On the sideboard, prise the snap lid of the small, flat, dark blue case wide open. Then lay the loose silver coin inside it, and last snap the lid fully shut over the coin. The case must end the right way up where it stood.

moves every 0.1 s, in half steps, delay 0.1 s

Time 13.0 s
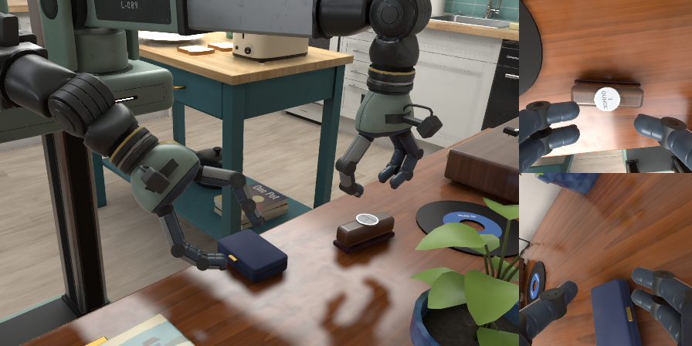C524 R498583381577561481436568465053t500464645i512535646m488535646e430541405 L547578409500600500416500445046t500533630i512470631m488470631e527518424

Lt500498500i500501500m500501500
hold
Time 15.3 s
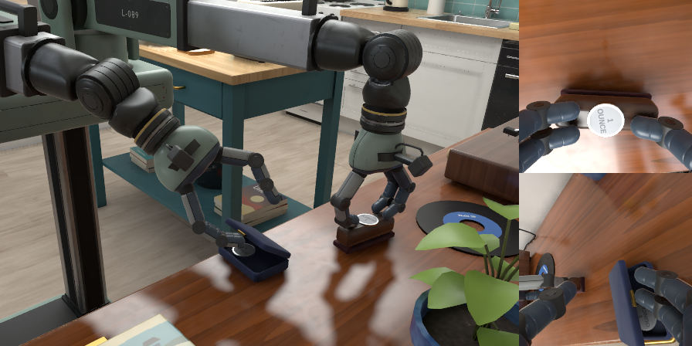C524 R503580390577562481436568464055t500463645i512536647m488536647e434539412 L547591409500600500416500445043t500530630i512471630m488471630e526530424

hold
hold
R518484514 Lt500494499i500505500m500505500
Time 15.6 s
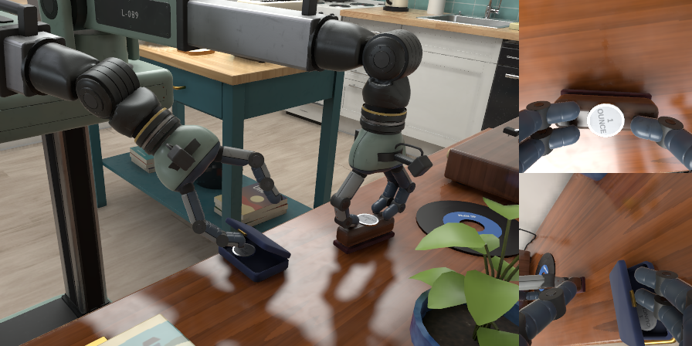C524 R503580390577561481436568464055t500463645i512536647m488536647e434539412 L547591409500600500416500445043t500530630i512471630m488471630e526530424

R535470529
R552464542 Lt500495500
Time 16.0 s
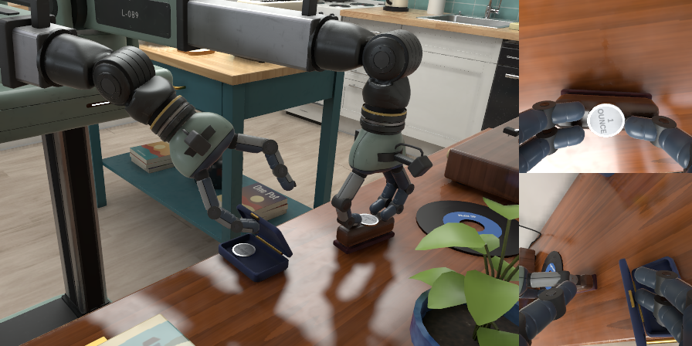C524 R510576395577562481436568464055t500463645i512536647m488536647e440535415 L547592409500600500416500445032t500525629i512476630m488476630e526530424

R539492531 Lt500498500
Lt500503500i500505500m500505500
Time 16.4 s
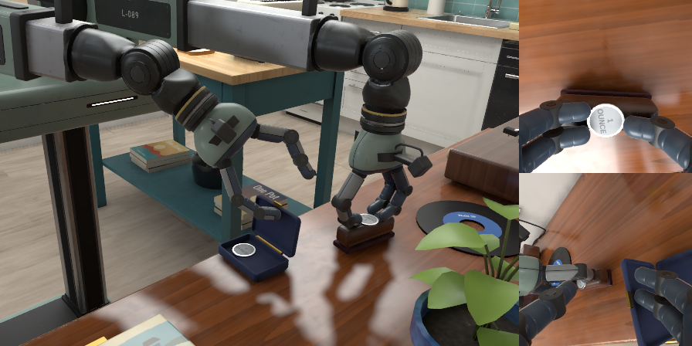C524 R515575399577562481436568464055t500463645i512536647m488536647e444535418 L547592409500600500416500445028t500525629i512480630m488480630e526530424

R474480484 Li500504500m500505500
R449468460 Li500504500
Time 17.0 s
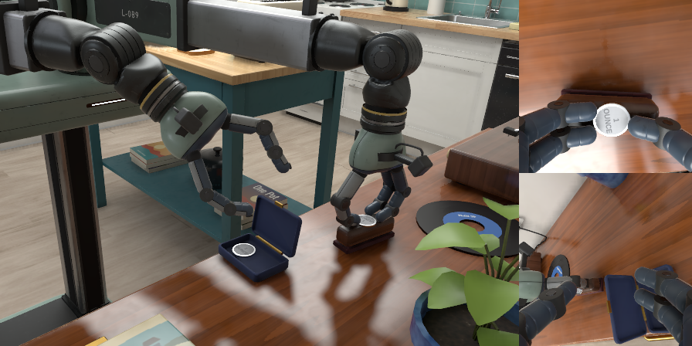C524 R505569390577561481436568464055t500463645i512536647m488536647e436531412 L547591409500600500416500445026t500528630i512484631m488485631e527530424

Lt500491497i500504498m500504497
hold
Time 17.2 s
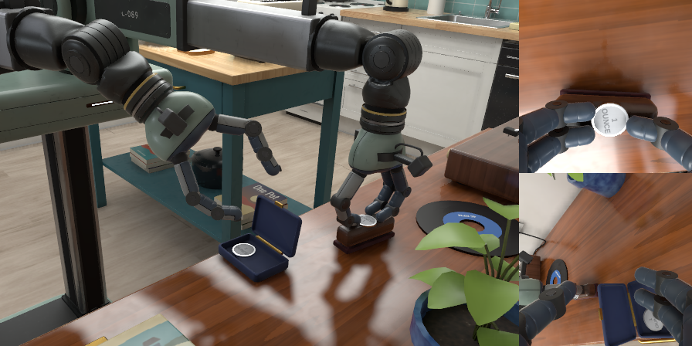C524 R502568386577561481437569464055t500463645i512536647m488536647e433530409 L546591409500600500416500445026t500526630i512483631m488484631e526530424

hold
hold
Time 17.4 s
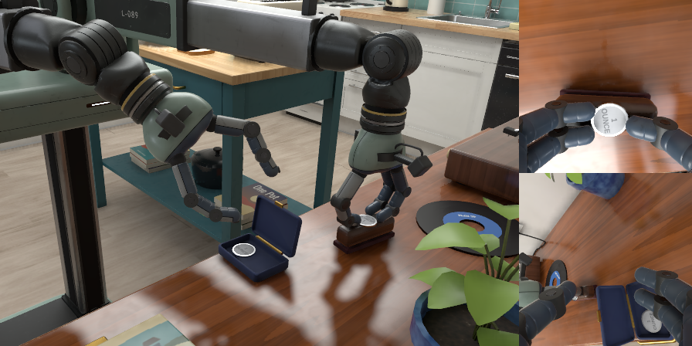C524 R502568385577561481437568464055t500463645i512536647m488536647e433530408 L546591409500600500416500445026t500526630i512483631m488483631e526530424

R481496469 L500490500
R461496437 L500480500
R437494405 L496470498500504500500
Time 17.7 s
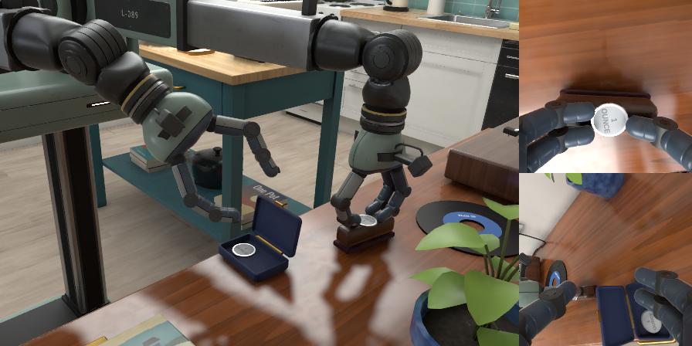C524 R501568384577561481436568464055t500463645i512536647m488536647e432529407 L546591409500600500416500445026t500526630i512483631m488483631e526530424

R424494389 L492466496499512498500
R414492385 L481460491500524497500
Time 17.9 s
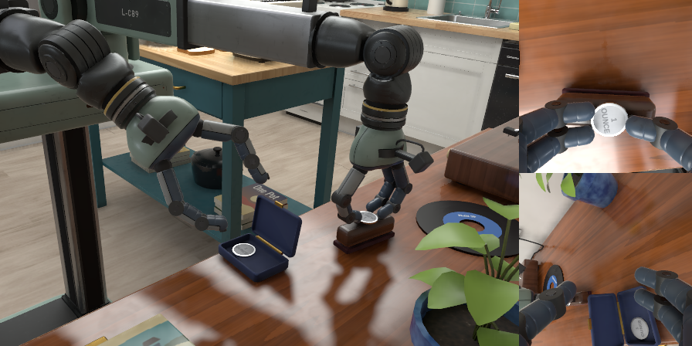C524 R497568377577561481436568464055t500463645i512536647m488536647e429529402 L546589409500600500416500446026t500526630i512483631m488483631e526528424

R408492387500498500500 L474456487499536496500
R401490391 L465452481499544496500
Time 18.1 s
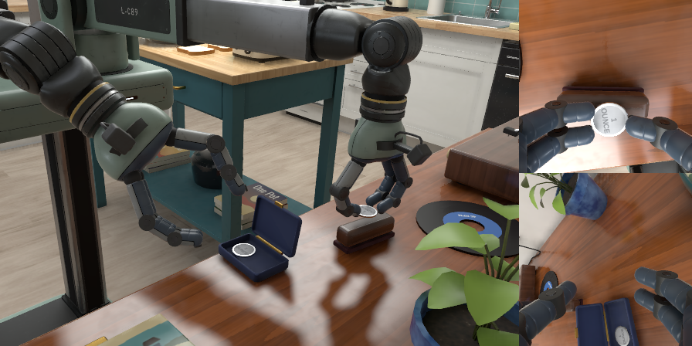C524 R490567368577561481437568464055t500463645i512536647m488536647e423529395 L546587408500600500413500450026t500526630i512483631m488483631e525525423

R400490400 L461450479499550496500
R412492418 L458454478499552496500
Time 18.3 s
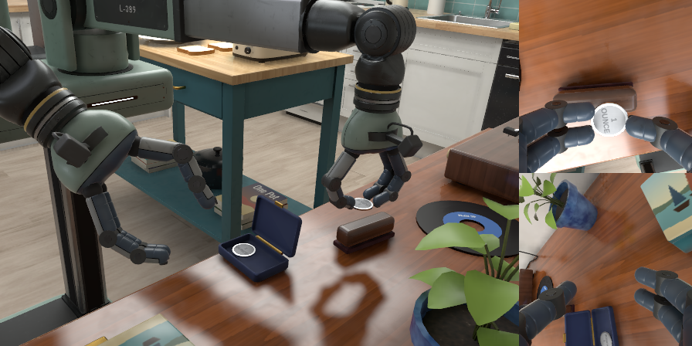C524 R482567359577561482437569464055t500463645i512536647m488536647e417528387 L543583407502600499408501460026t500526630i512483631m488483631e522522423

R431494436 L455458478499552496500
R458496461 L451468476499552496500
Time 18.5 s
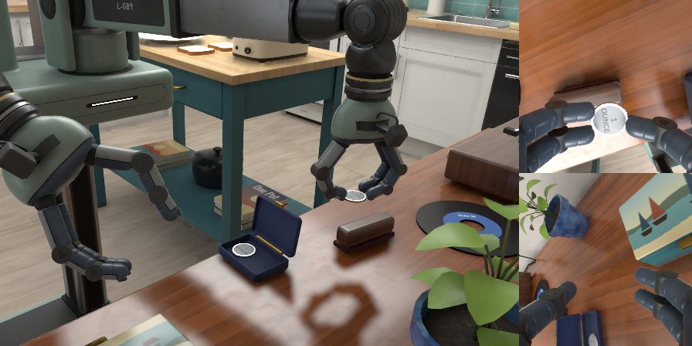C524 R474566351577561482437569464055t500463645i512536647m488536647e411528381 L540579405503600499403503474026t500526630i512483631m488483631e518519422

L448476475499550496500
L444484473498552494500
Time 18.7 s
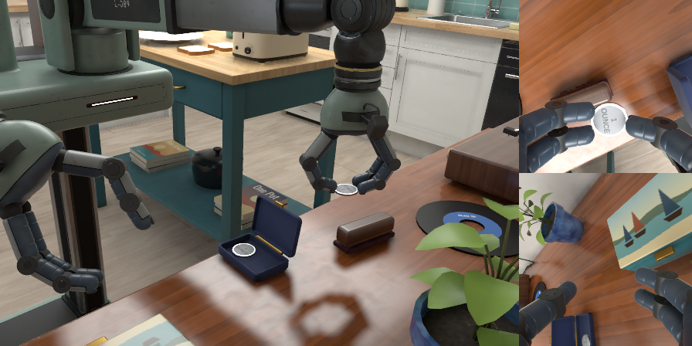C524 R470566347577561482437569464055t500463645i512536647m488536647e408528378 L536576403504600498401504489026t500526630i512483631m488483631e514517421

L442490473498552494500
L440494471498552494500
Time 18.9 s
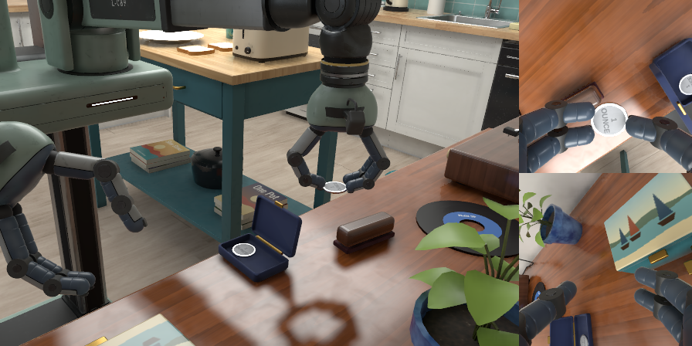C524 R469566346577561482437569464055t500463645i512536647m488536647e407528378 L531575401505600497400505503026t500526630i512483631m488483631e510516420

L438496471499550496500
L438498471499550496500
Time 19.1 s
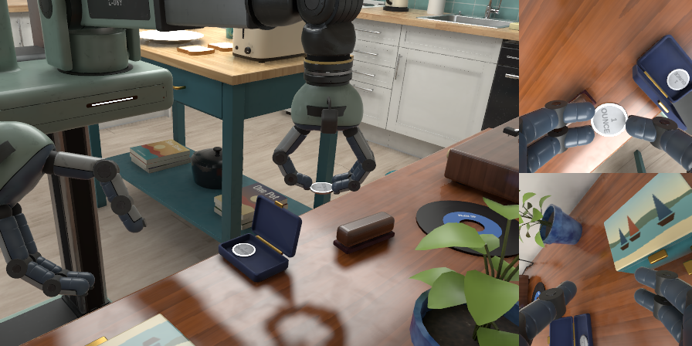C524 R469566346577561482437568464055t500463645i512536647m488536647e407528378 L525574398507600496403508522026t500526630i512483631m488483631e502515418

L438498471499552496500
L438500471499552496500
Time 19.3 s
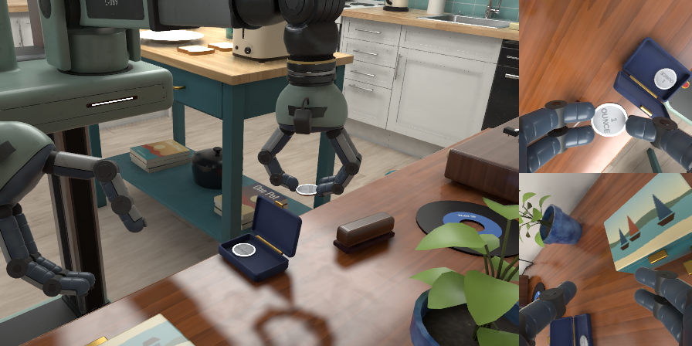C524 R469566346577561482437568464055t500463645i512536647m488536647e407528378 L521574396507600495406509532026t500526630i512483631m488483631e500515418

L440502471499552496500
L444512473499552496500
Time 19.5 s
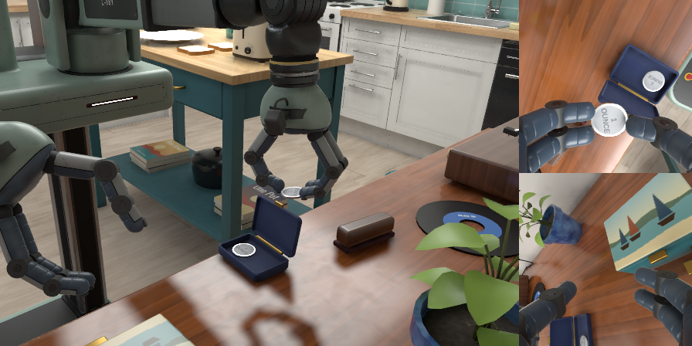C524 R469566347577561482437568464055t500463645i512536647m488536647e407528378 L515574393508599493413510549026t500526630i512483631m488483631e493516416

L452528477499550496500
L468554486499548496500
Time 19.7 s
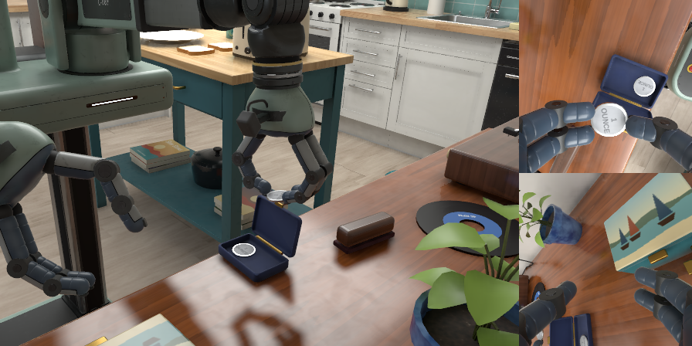C524 R469566347577561482437568464055t500463645i512536647m488536647e407528378 L512575392508599492419511558026t500526630i512483631m488483631e491516416

L483578493499542496500
L493586497498530497500
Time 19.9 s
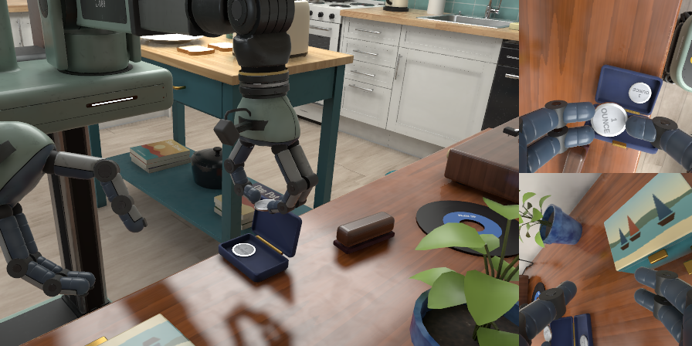C524 R469566347577561482437568464055t500463645i512536647m488536647e407528378 L508578390509599491428513569026t500526630i512483631m488483631e488519415

L497578500
L500552500
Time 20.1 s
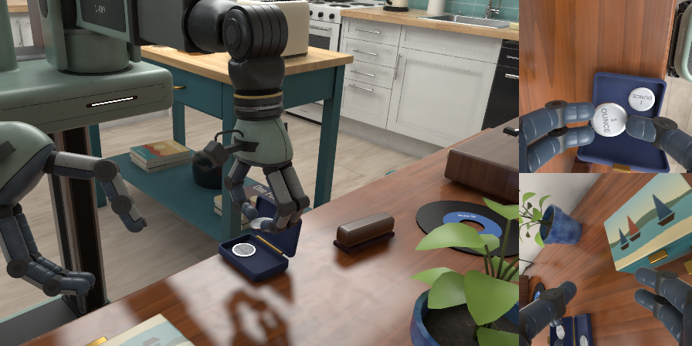C524 R469566347577561482437568464055t500463645i512536647m488536647e407528378 L507585390509599490436513576026t500526630i512483631m488483631e487525416

hold
hold
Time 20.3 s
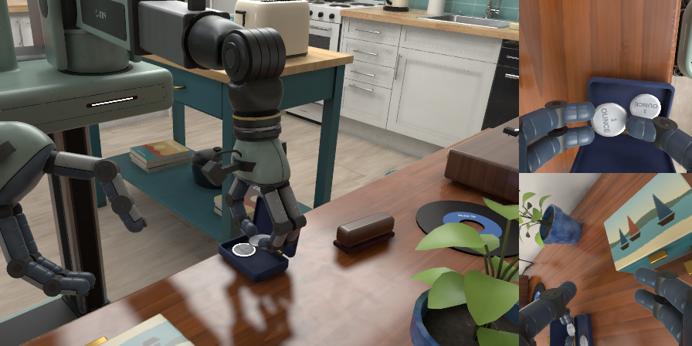C524 R469566346577561482437568464055t500463645i512536647m488536647e407528378 L507591389509599489438514577026t500526630i512483631m488483631e487530416

hold
hold
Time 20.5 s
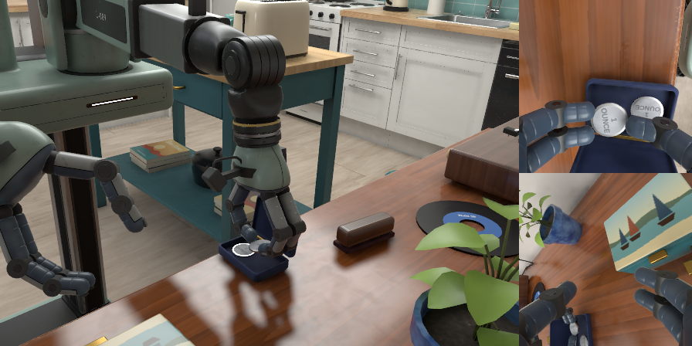C524 R469566346577561482437568464055t500463645i512536647m488536647e407528378 L507592390509599489438514577026t500526630i512483631m488483631e487531416

L500510500
L500522500
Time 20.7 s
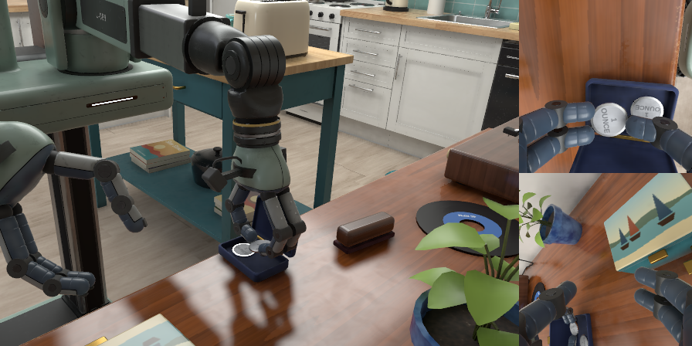C524 R469566347577561482437568464055t500463645i512536647m488536647e407528378 L507592390509599489438514577026t500526630i512483631m488483631e487531416

L500526500
L500522500
